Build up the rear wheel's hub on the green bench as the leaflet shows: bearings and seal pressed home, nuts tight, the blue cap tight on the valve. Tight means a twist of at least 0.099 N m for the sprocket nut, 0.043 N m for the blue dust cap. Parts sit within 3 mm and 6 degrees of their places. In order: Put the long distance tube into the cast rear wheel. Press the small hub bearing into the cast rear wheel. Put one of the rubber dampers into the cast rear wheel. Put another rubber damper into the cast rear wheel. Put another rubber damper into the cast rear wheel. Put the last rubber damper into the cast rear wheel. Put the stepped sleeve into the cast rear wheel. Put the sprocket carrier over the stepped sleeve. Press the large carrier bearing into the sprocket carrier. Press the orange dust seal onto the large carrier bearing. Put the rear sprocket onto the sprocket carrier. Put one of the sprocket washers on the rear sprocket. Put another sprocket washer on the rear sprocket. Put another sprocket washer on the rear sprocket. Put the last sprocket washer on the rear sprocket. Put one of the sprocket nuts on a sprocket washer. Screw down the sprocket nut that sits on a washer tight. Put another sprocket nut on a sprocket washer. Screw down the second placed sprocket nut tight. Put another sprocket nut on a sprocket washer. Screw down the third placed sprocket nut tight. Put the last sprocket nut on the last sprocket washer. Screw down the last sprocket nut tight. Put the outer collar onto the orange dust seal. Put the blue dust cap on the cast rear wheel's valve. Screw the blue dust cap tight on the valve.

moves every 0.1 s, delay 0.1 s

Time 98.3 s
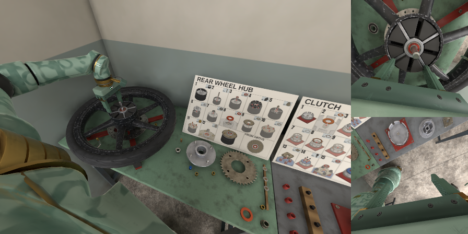C544 R631554215500600500582500442110e590493155 L425612380500600500463500407074e390545318 E535545

L499500500500499500500
hold
hold
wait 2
L500500500500500500510
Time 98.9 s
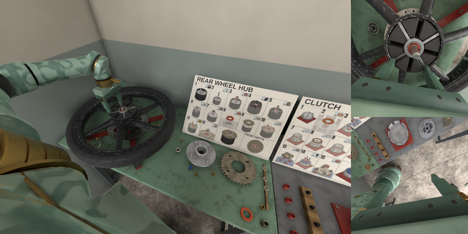C544 R631554215500600500582500442110e590493155 L425612380500600500464500407074e390545318 E535545

hold
hold
hold
L500496500
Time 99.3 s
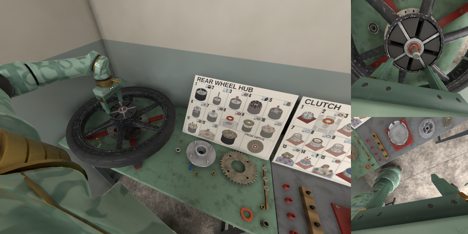C544 R631554215500600500582500442110e590493155 L425612380500600500464500407084e390545318 E535545

L500490500
L503479498500500500460
L508465494500500500460
L519462486500501500460
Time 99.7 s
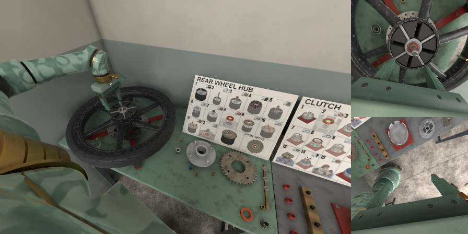C544 R631554215500600500582500442110e590493155 L426605380500600500464500407060e389545317 E535545

L533469476500501500489
L544481468
L549495464499500500500
L551505462
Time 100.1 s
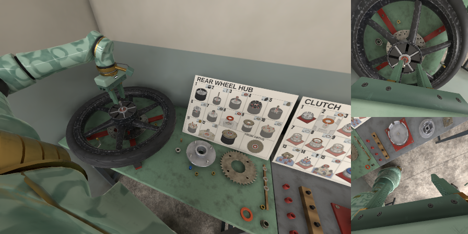C544 R631554215500600500582500442110e590493155 L441594369500600501463501407034e389544317 E535545

L551509462
L551510461
L551510461499501499500e523490522
L551511461e530487526
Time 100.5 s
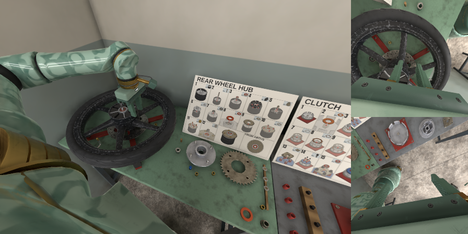C544 R631554215500600500582500442110e590493155 L463598352499600501463501407034e395542323 E535545

L551511462
L551511461
L551511461499501499500
L550512461
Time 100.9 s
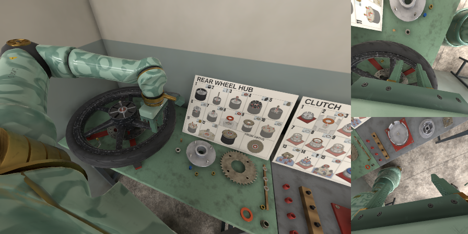C544 R631554215500600500582500442110e590493155 L485603335499600501462500408034e411537335 E535545

L550512461
L550511461
L551511461
L551511461499501499500
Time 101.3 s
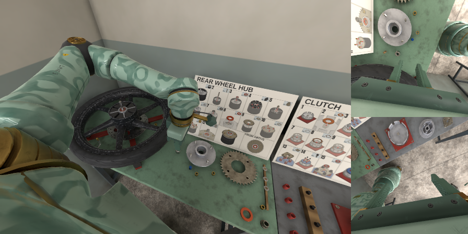C544 R631554215500600500582500442110e590493155 L507607319499600501461500408034e437538344 E535545

L551511460
L550512461
L550512461
L550511462500501499500
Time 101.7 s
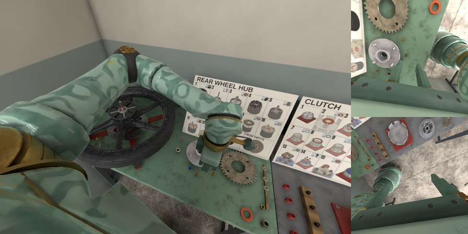C544 R631554215500600500582500442110e590493155 L529613302499600500461500408034e467543343 E535545

L551511462
L551511461
L550511461
L548511463500501499500
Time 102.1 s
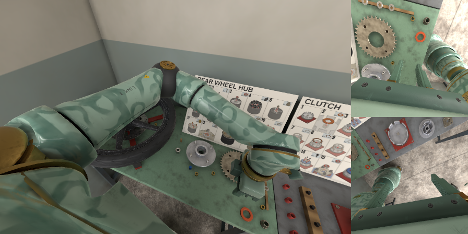C544 R631554215500600500582500442110e590493155 L551617286499600500460500408034e493548332 E535545

L546511464
L540510469
L532510475
L522511483
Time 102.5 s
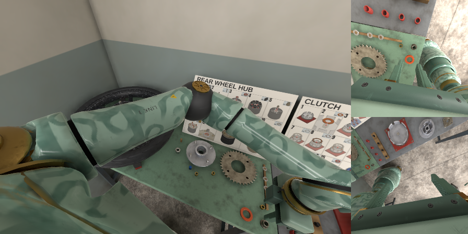C544 R631554215500600500582500442110e590493156 L569622272499600500459499409034e511552315 E535545

L512510490
L505507495
hold
hold
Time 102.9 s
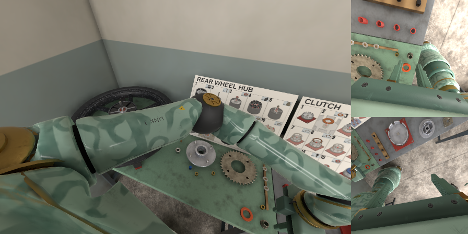C544 R631554215500600500582500442110e590493155 L574626268499600500459500409034e515555308 E535545

hold
L500500500
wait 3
R500502500 L500502500
R500509500e497503505 L500509500e504499501
R500517501e495509508 L500517500e507501503
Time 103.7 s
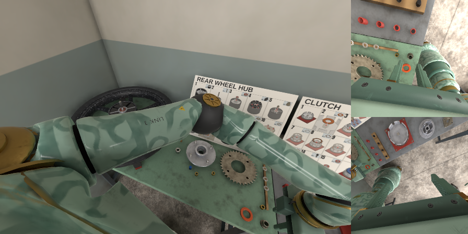C544 R631555215500600500582500442110e590493155 L574626268500600500459500409034e515556308 E535545

R500521501499499500500e496515507 L500521501e507506504
R500518500e496516504 L500518501e506506503
R499511499501500500500e495511502 L499511499e505501502
R498503498 Le503495499
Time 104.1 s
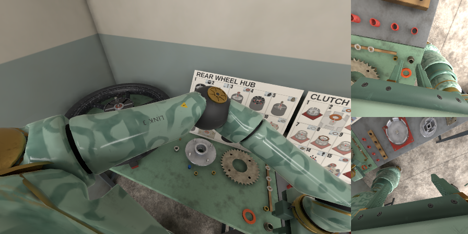C544 R629555212500600499582499443110e586490155 L572626265500600500459500409034e516549306 E535545

hold
hold
hold
hold
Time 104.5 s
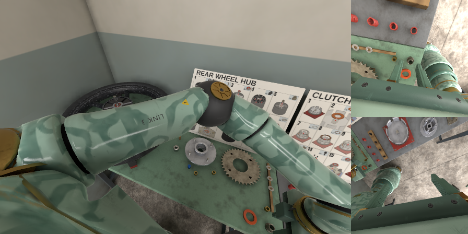C544 R629554211500600500582500443110e585489155 L572626265500600500459500409034e517546305 E535545

L499503499
L498508498
L498513498500500499500
L498515499
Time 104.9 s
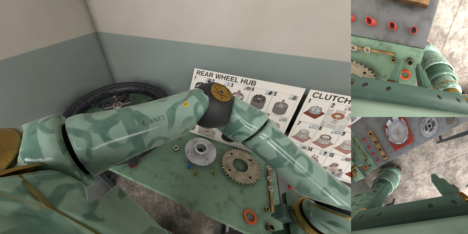C544 R629554211500600500582500443110e585489155 L571628264499600500459500409034e517548305 E535545

L498512499
L499508499500500500490
L500504500
L500501500
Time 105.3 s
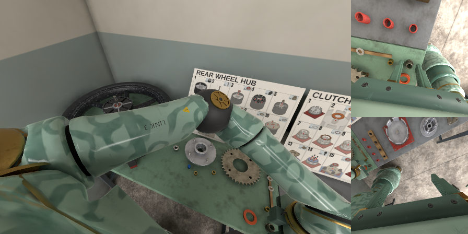C544 R629554211500600500582500443110e585489155 L571633264500600500459500409024e517551304 E535545

hold
L499500499500500500485
hold
hold
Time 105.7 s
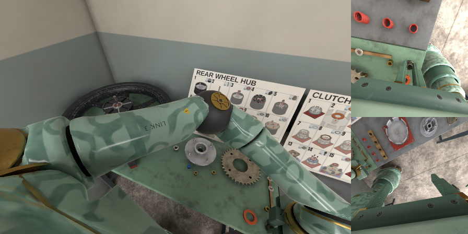C544 R629554211500600500582500443110e585489155 L571633264500600500459500409015e517551304 E535545

hold
L500498500
L500493500
L498487502
L490483508
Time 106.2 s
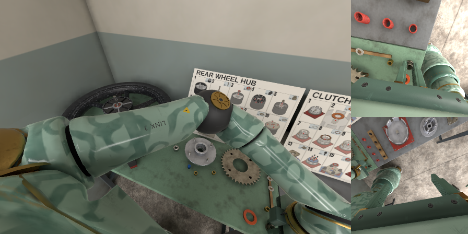C544 R629554211500600500582500443110e585489155 L571632264500600500459500409015e517551304 E535545

L481481515
L468482524
L458485532
L452485536
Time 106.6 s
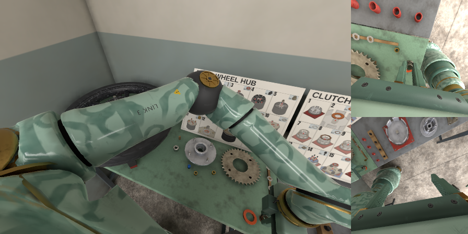C544 R629555211500600500582500443110e585489155 L563625270501600500459500409015e511544314 E535545

L450485538
L450485538
L450485538
L450485538
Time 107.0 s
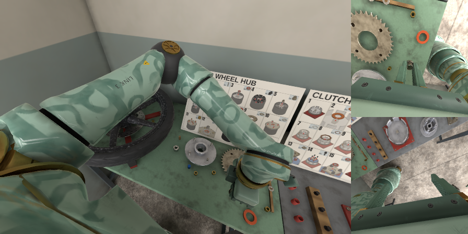C544 R629554211500600500582500443110e585489154 L542618287501600500459501409015e492535331 E535545

L451485538
L451485538
L450485538
L450485538
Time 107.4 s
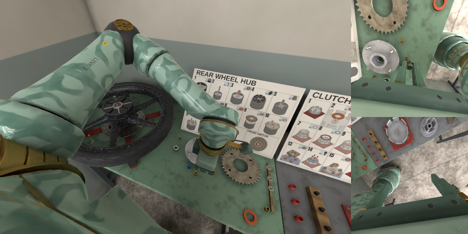C544 R629554211500600500582500443110e585489154 L521611304501600500459501409015e465528341 E535545

L450485538
L451486538
L451486538
L451485538e435509481
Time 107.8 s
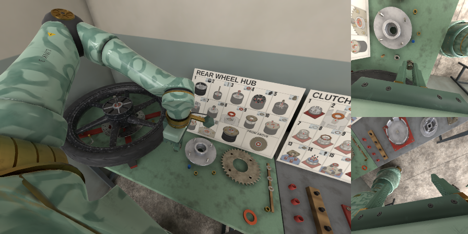C544 R629554211500600500582500443110e585489154 L500605321501600500459501409015e434524341 E535545

L451485538e437520478
L450485539e444528476
L449485538
L449486538
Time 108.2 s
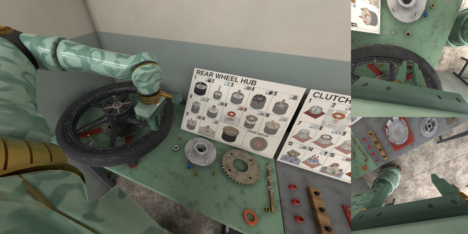C544 R629554211500600500582500443110e585489154 L479598337502600500459500409015e406532331 E535545

L450486539
L450486539
L451486538
L453486536
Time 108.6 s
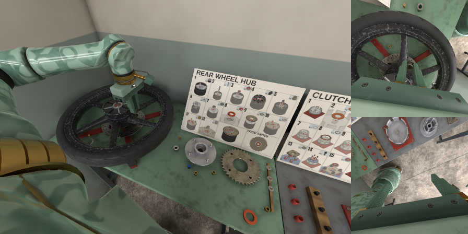C544 R629554211500600500582500443110e585489154 L457592354501600500459500409015e392540320 E535545

L456487533
L463490528
L471494522
L481499514
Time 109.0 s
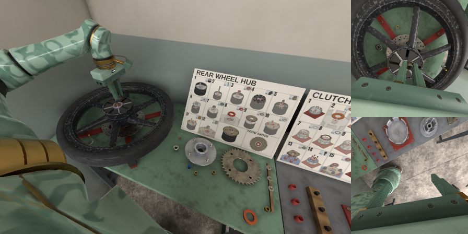C544 R629554211500600500582500443110e585489154 L439586368501600500459500409015e389543317 E535545

L489502508
L495502504
hold
hold
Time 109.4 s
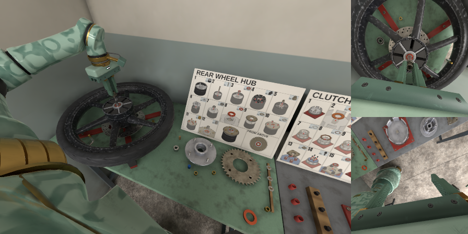C544 R629554211500600500582500443110e585489154 L433586373501600500459500409015e389543317 E535545

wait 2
L499501500
L499502500500500501500
L499503499
L500503499
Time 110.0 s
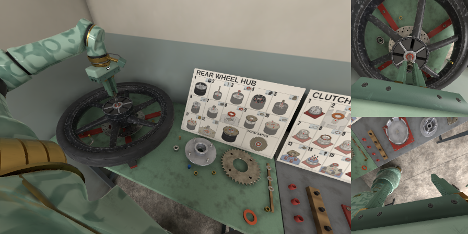C544 R629554211500600500582500443110e585489155 L433587373500600500459500409015e389543317 E535545

L500504500
L500503500
L500503500
hold
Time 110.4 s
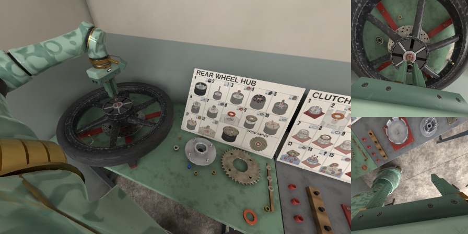C544 R629554211500600500582500443110e585489155 L433588373500600500459500409015e389543317 E535545

hold
hold
L500505500
L500512500
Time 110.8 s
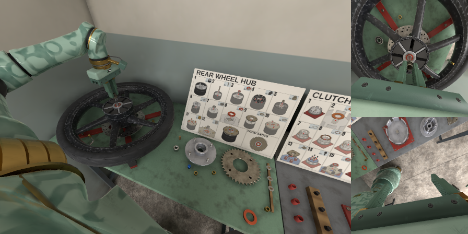C544 R629554211500600500582500443110e585489155 L433589373500600500459500409015e389544317 E535545

L499518500
L499522500
L500518500
L500511500
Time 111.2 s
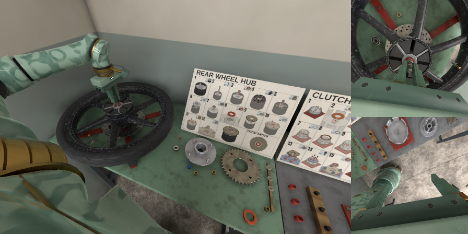C544 R629554211500600500582500443110e585489155 L433598373499600500459499409015e388544316 E535545

L500505500
L500501500500500499510
L500500500500500500508
hold
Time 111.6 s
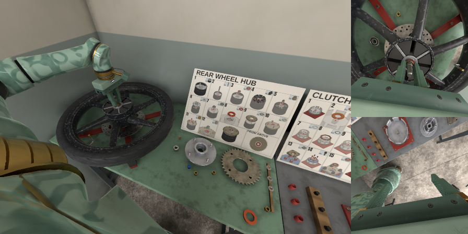C544 R629554211500600500582500443110e585489155 L433600373500600500459500409025e388545316 E535545

hold
L500498499
L499493500
L500486500
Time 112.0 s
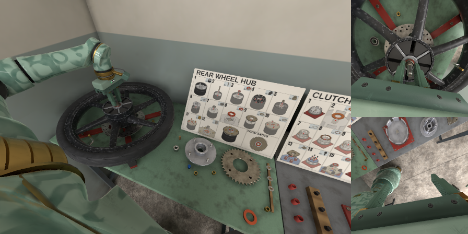C544 R629554211500600500582500443110e585489155 L433599373500600500459500409023e388545316 E535545

L501475499
L505466498500500500540
L518470492500500500540
L533481484500499500540
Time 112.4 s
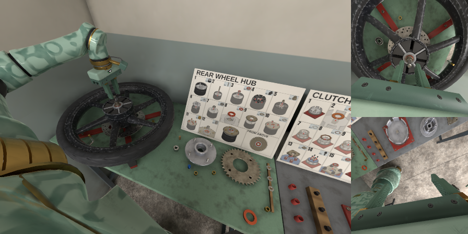C544 R629554211500600500582500443110e585489155 L435588372500600500459500409044e389544316 E535545

L545494479500499500512
L552505476
Re500501500 L554513474499499500500e520486518
L553516474e523485520
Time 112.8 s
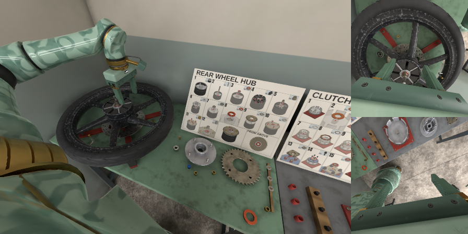C544 R629554211500600500582500443110e585489155 L455586362499600500460500408072e394539322 E535545

L553517475500499499500e528488522
L553519474e534491524
L553518474e537492524
L553518474500499498500
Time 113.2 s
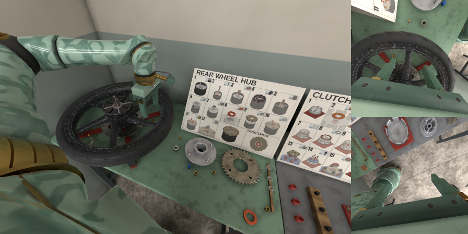C544 R629554211500600500582500443110e585489154 L478594351498600500461500408072e407533332 E535545

L553519474
L552520474499499499500
L552522475499499499500
L551523476500499498500
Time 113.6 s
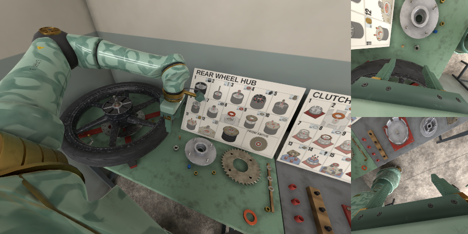C544 R629554211500600500582500443110e585489154 L501602340499600500463500407072e427533341 E535545

L547524477
L541523480500499499500
L534521484
L525519488
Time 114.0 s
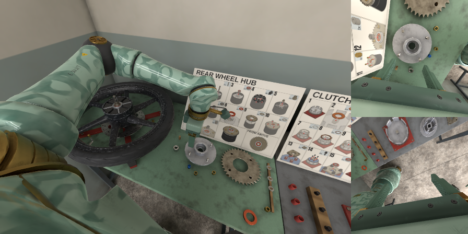C544 R629554211500600500582500443110e585489154 L520612331499600500464500407072e450538345 E535545

L515515493
L507510497
L502505499
hold
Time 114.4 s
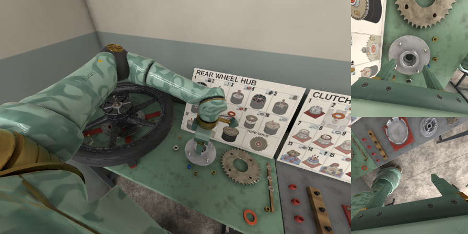C544 R629554211500600500582500443110e585489154 L526618328499600500464500407072e458542344 E535545

L500500500
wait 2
L501504500
L502510500
L501515499
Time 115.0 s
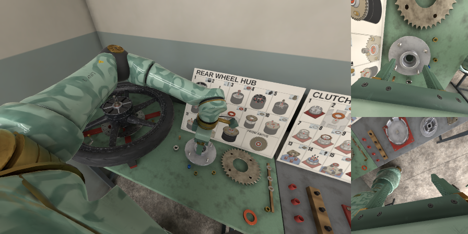C544 R629554211500600500582500443110e585489154 L526619328500600500464500407072e459543344 E535545

L500518499500501500500
L500515500
L500509500500500500492
L500504500
